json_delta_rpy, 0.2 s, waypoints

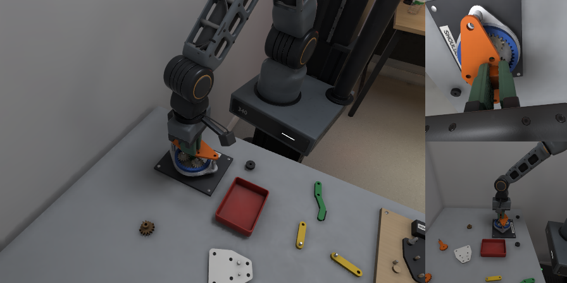R 464 -12 97, 0 0 -100, 97 23 0, 11. Base. Camera 758 279 566, -54 -41 -74, -65 76 5

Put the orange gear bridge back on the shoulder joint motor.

{"arm": {"position": {"x": 0.8, "y": -0.7, "z": -5.1}, "rotation": {"roll": 0.0, "pitch": 0.3, "yaw": 0.0}, "grip": 0.07}, "base": {"forward": 0.2, "left": 0.0, "turn_left": 0.0}}
